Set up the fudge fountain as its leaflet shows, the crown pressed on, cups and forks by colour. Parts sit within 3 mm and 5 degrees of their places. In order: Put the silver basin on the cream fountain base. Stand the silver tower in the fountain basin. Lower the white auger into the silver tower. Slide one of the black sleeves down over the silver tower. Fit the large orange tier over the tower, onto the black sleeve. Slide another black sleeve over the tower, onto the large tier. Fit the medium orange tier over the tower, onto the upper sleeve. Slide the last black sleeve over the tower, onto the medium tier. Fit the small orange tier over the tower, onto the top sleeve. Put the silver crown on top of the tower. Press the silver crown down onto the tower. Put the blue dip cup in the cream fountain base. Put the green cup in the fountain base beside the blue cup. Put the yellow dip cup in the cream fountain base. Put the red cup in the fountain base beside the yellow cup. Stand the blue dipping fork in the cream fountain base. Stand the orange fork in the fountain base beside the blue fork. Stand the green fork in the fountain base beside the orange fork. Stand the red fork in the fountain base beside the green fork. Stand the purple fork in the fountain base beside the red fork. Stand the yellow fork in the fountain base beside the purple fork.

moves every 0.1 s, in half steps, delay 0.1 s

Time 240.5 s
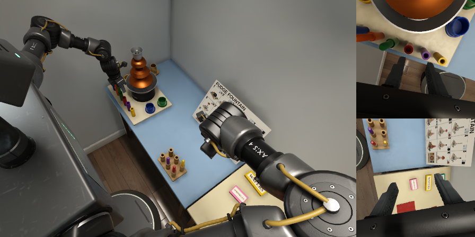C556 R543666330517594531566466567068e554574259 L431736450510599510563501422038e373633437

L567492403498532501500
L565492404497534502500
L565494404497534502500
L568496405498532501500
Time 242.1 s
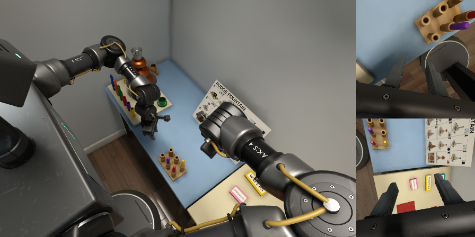C556 R543666330517594531566466567068e554574259 L485736371513599496476499403038e443643420

L565508404499532498500e582510429
L567510403499532496500e575512426
L566512406499532496500
L561516412499530496500
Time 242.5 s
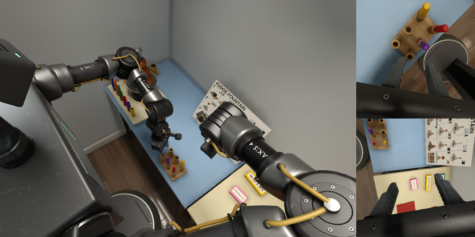C556 R543666330517594531566466567068e554574259 L498738352513599492454499411038e459645405

L553516425499526496500
L539518441499520498500
L524518464499514498500
L512514482499508498500
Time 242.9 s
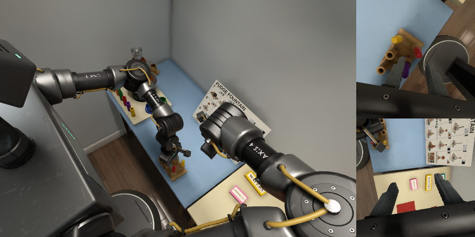C556 R543666330517594531566466567068e554574259 L507742339513599490441499419038e467648393

L504508495
hold
hold
hold
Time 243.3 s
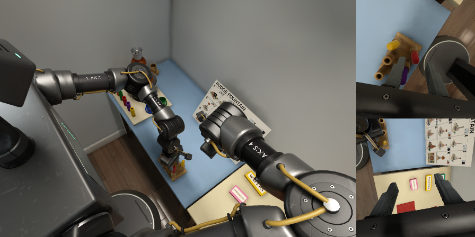C556 R543666330517594531566466567068e554574259 L507743339513599489440500420038e467649392

L502512499
L502528499502500499500
L502546499
L503554498
L503546498
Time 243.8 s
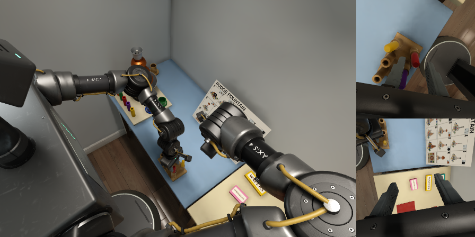C556 R543666330517594531566466567068e554574259 L508749338514599490440500420038e466654389

L501530497
L499514498499500498500
hold
hold
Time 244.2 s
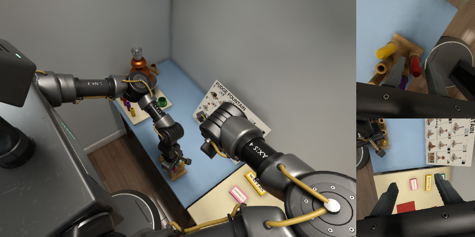C556 R543666330517594531566466567068e554574259 L508755338514598490440500420038e466657388

L500500500500500500471
hold
hold
hold
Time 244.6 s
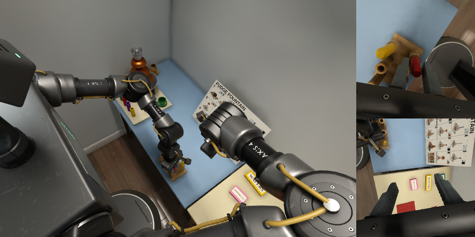C556 R543666330517594531566466567068e554574259 L508755338514598490440500420016e466657388

L500498500
hold
L500498500500500500494
L500500500
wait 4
L500486500
L500468500
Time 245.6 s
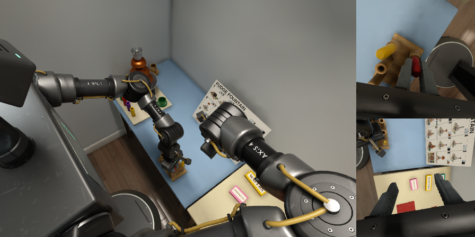C556 R543666330517594531566466567068e554574259 L508754338514598490440500420015e466656388

L500446500
L499432498
L500422500
L498422501
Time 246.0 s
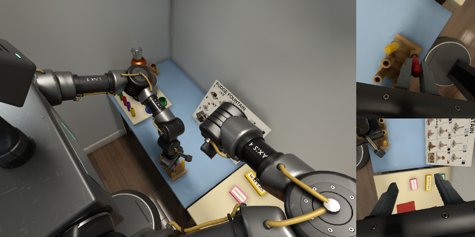C556 R543666330517594531566466567068e554574259 L508741338515598490440500420015e467648392

L498420504500498500500
L494418509500492500500
L481418528500484500500
L465420551501478502500
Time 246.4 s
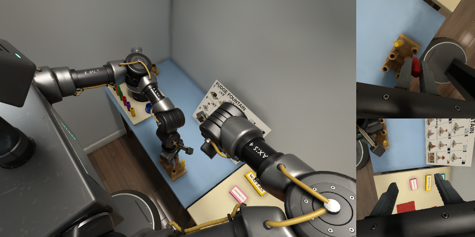C556 R543666330517594531566466567068e554574259 L506725340515598491445501417015e467638397

L451430573500474500500e458444570
L443444586498474501500e449430574
L436458593498472501500e435440579
L434466594499472503500e427458574
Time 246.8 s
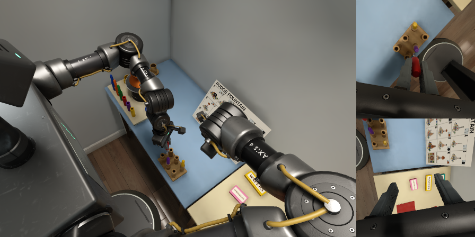C556 R543666330517594531566466567068e554574259 L496712357517598493461500408015e457625412

L432474595501472502500e418472574
L433478597500474500500e406476572
L433484597500474500500
L433488600500472500500
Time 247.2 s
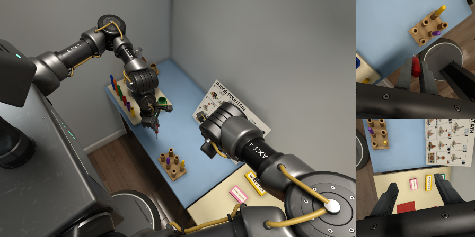C556 R543666330517594531566466567068e554574259 L482708376518598496479500402015e438620427

L431490601501472502500
L431494601501472502500
L432496598500472500500
L432500598500472500500e382492533
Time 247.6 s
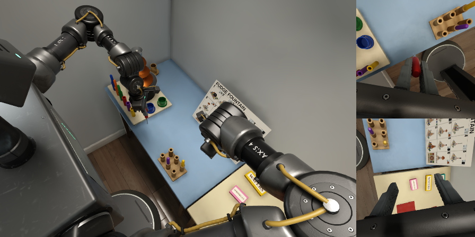C556 R543666330517594531566466567068e554574259 L468706396518598500499500400015e415619437

L432502598500474500500
L431506601501472502500
L433510600500472500500
L432512598500472500500
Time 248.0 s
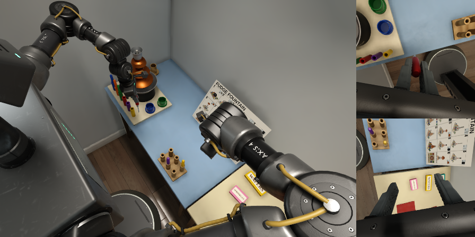C556 R543666330517594531566466567068e554574259 L455708417517598503518500402015e391619440

L433516597500472500500
L433520597503472501500
L433526597503472501500
L435530596500474500500
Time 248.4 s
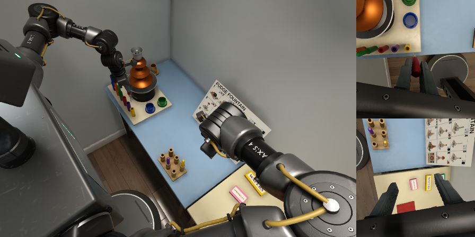C556 R542666330517594531566466567068e554574259 L441712436516598507537500407015e374621438

L437538595500474500500
L439548588500472500500
L447560575502474499500
L459564560502476499500
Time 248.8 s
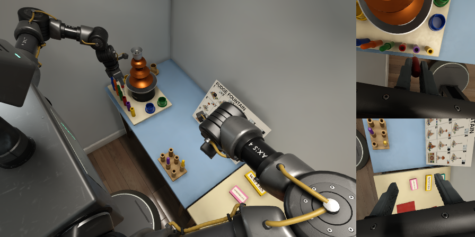C556 R542666330517594531566466567068e554574259 L429721454515598509554499416015e365625436

L475560537503482501500
L490550517501488502500
L499536506500494500500
L500522500
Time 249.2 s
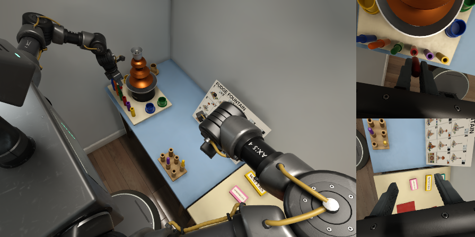C556 R543666330517594531566466567068e554574259 L425732460514598511562500421015e367629436

L499510498
hold
L502500499
L502500499
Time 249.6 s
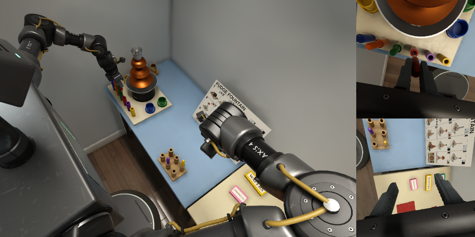C556 R542666330517594531566466567068e554574259 L425733460514598511562500421015e367630436

hold
hold
L502506499
L502512499501500502500e515498504
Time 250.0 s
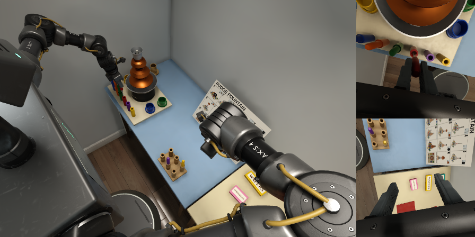C556 R543666330517594531566466567068e554574259 L426734460514598511562500421015e367630436

L502522499e517504503
L500532500
L499552498
L500564500
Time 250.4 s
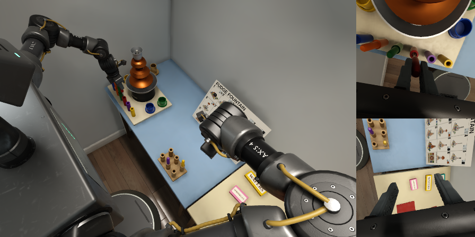C556 R543666330517594531566466567068e554574259 L426740459513599511562501421015e371633437

L500564500500500500500
L498552501
L499538498
L499522498
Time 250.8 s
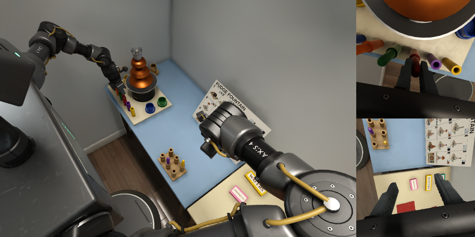C556 R543666330517594531566466567068e554574259 L426752460513599511562500421015e375639436

L500510500
L500502500
hold
hold
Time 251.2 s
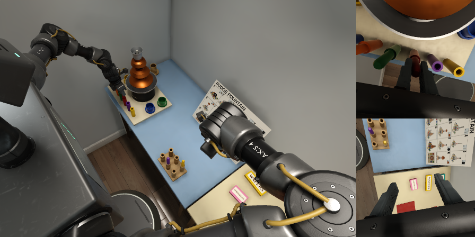C556 R543666330517594531566466567068e554574259 L426753459513599511562501421015e376640436

hold
L500500500500500500516
hold
hold
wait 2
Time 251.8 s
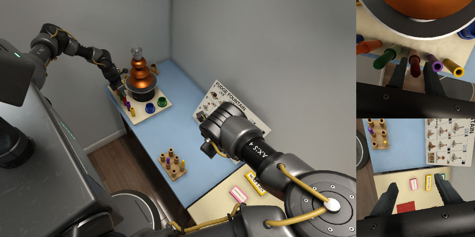C556 R543666330517594531566466567068e554574259 L426753459513599511562501421031e376640436

hold
L499492498
L499480498
L499460498
L498442497
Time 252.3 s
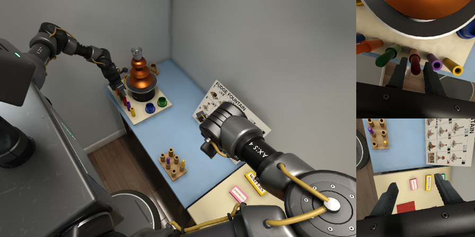C556 R543666330517594531566466567068e554574259 L426749459513599511562501421031e374638436

L506438484498506501507
L520448462498514501500
L540462438499524503500
L554472419499528503500e530486508
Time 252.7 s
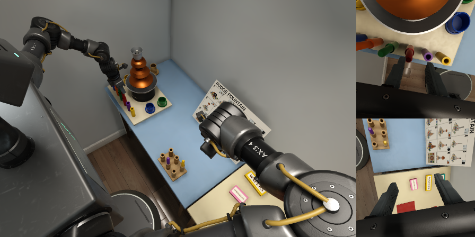C556 R542666330517594531566466567068e554574259 L429739452513599510555501416038e371633437

L563480408499532503500
L565486404498532504500
L565490404497532502500
L565492404498532501500
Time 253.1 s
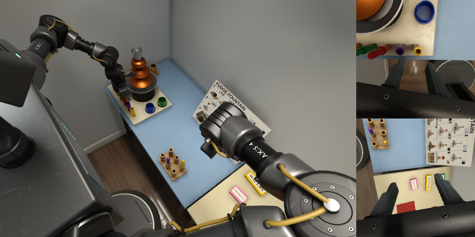C556 R543666330517594531566466567068e554574259 L442735434513599506535501406038e382632438

L564494402498532501500
L565496404498532501500
L565498404498532501500e593508494
L565498404498532501500
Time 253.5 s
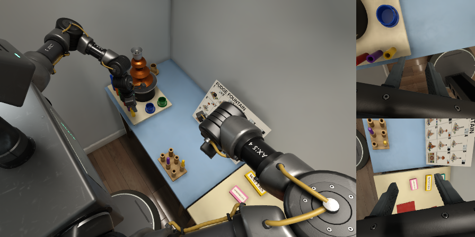C556 R542666330517594531566466567068e554574259 L455734414514599502513501401038e399635438

L564498407498532501500
L563500405499532498500
L565502404499532498500
L565504404499532498500
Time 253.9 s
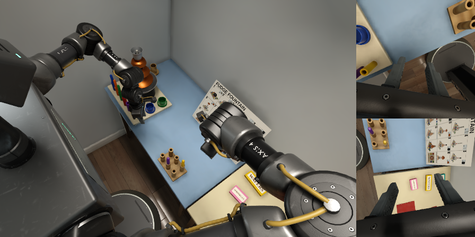C556 R543666330517594531566466567068e554574259 L468734395514599499490500400038e418638433

L566504406499532498500e601512457
L564506407499532498500
L566506406499532498500
L565510404499532498500
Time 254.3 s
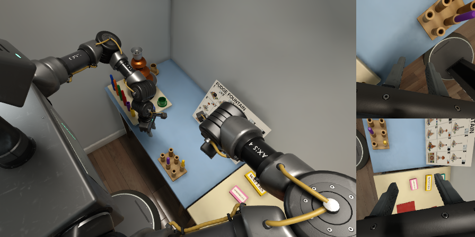C556 R543666330517594531566466567068e554574259 L481736376514599495468500405038e438641424

L562510406499530498500
L562514406499530498500
L558516416499528496500
L549520430499526496500
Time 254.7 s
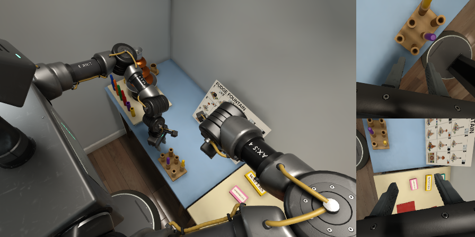C556 R543666330517594531566466567068e554574259 L494739357514599492449500414038e454645410

L537520448501520497500
L520520469499512498500
L510514486499506498500
hold
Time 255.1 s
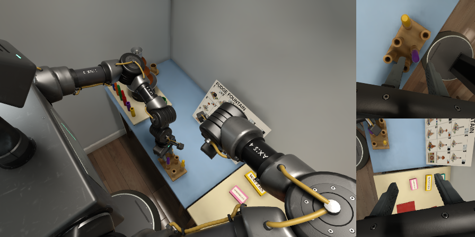C556 R543666330517594531566466567068e554574259 L499742350514599490440500420038e459648403

hold
hold
hold
L502514499
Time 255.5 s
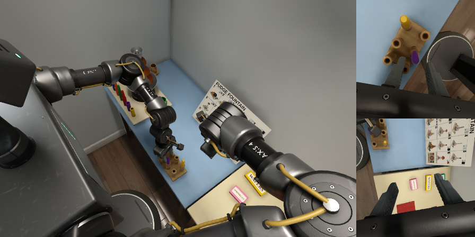C556 R543666330517594531566466567068e554574259 L499743350514598490440500420038e459648403

L502530499
L503546498
L503554498
L503546498
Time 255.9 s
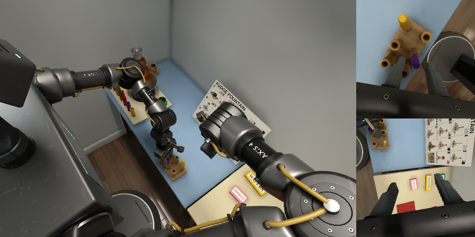C556 R543666330517594531566466567068e554574259 L500751349514598490440500420038e458654401

L501530497
L502512499
hold
L500500500
